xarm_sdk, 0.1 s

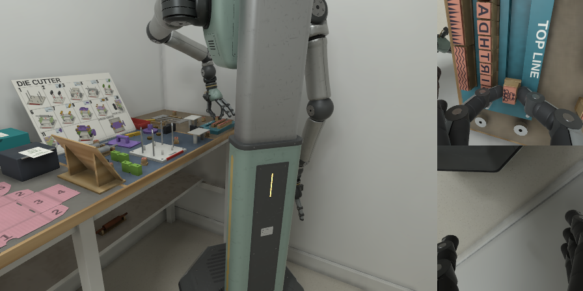R 151 -334 433, 1 -5 -100, 99 11 0, 126, tips 0 -75 145, 23 74 147, 0 74 147, -23 74 147. L 466 -29 865, -19 -16 -97, 73 64 -25, 13, tips 0 17 145, 23 -87 141, 0 -14 147, -23 -87 141. Base. Camera -863 419 1207, 89 -31 -34, -32 -95 2
right.set_servo_cartesian([150.5, -334.1, 433.2, 180.0, 2.9, 96.1])
right.set_gripper_position(850)
right.move_thumb(0.0, -75.4, 145.1)
right.move_index(23.0, 73.7, 146.7)
right.move_middle(0.0, 73.7, 146.7)
right.move_ring(-23.0, 73.7, 146.7)
left.set_servo_cartesian([465.8, -28.7, 865.2, -165.6, -0.2, 131.4])
left.set_gripper_position(90)
left.move_thumb(0.0, 16.6, 144.8)
left.move_index(23.0, -86.8, 140.9)
left.move_middle(0.0, -14.4, 146.6)
left.move_ring(-23.0, -86.5, 140.6)
base.move(0.0, 0.0, 0.0)

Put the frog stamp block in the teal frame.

right.set_servo_cartesian([150.5, -333.9, 433.4, 180.0, 3.0, 96.1])
right.move_thumb(0.0, -75.3, 145.1)
right.move_index(23.0, 73.6, 146.8)
right.move_middle(0.0, 73.6, 146.8)
right.move_ring(-23.0, 73.6, 146.8)
left.set_servo_cartesian([465.6, -28.7, 862.4, -165.5, -0.1, 131.3])
left.set_gripper_position(0)
left.move_thumb(0.0, 11.8, 143.1)
left.move_index(23.0, -86.7, 141.0)
left.move_middle(0.0, -7.2, 143.9)
left.move_ring(-23.0, -86.2, 140.8)
base.move(-0.1, 0.0, 0.0)
